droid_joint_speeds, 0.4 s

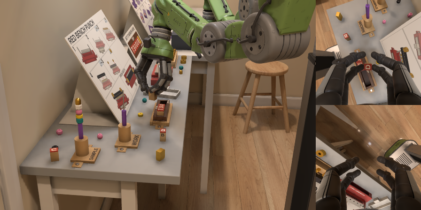R joints 74 -11 49 77 64 -153 -142, 188 -578 76, 0 0 -100, -67 74 0, 41, tips 18 -28 147, 18 29 147, -18 28 147, -18 -28 146. L joints -60 13 48 42 82 164 -47, 377 -139 102, 16 42 -89, 92 -40 -2, 11, tips 18 13 145, 18 -14 145, -18 -17 146, -18 16 146. Torso joints 702. Base. Camera 275 968 542, 7 -91 -40, -100 -7 0

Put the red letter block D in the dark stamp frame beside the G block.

[0.00, 0.02, -0.04, 0.05, 0.05, -0.06, 0.05, 0.68, 0.000, 0.000, 0.000, 0.000, 0.000, 0.000, 0.000, 0.000, 0.000, 0.000, 0.000, 0.000, 0.08, 0.60, -0.25, -0.80, 0.68, -0.16, 1.03, 1.00, 0.000, -0.041, -0.020, 0.000, 0.058, -0.030, 0.000, 0.058, -0.032, 0.000, -0.058, -0.032, -0.002, 0.000, 0.000, 0.000]
